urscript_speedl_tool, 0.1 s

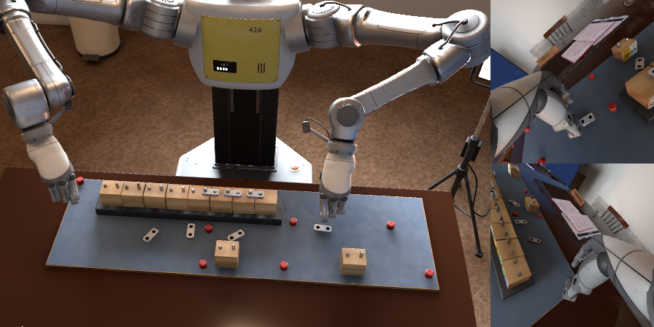R -393 979 833, 0 100 0, 51 0 -86, 14, tips 16 29 122, 18 72 124, 7 47 80, -11 44 71. L 194 1032 830, -1 100 -5, 16 5 99, 14, tips 16 -29 122, 18 -72 124, 7 -47 80, -11 -43 71. Base. Camera 1116, 0 72 69, 100 -1 0

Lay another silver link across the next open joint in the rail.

speedl(in_tool([0.000, 0.000, 0.000, 0.00, 0.00, 0.00]), a=5) # right
rq_move(220) # right
set_thumb([0.000, 0.000, 0.000]) # right
set_index([0.000, 0.000, 0.000]) # right
set_middle([0.000, 0.000, 0.000]) # right
set_ring([0.000, 0.000, 0.000]) # right
speedl(in_tool([-0.004, 0.007, 0.148, 0.00, 0.00, 0.00]), a=5) # left
rq_move(221) # left
set_thumb([0.000, 0.000, 0.000]) # left
set_index([0.000, 0.000, 0.000]) # left
set_middle([0.000, 0.000, 0.000]) # left
set_ring([0.000, 0.000, 0.000]) # left
set_base([0.000, 0.000, 0.00])
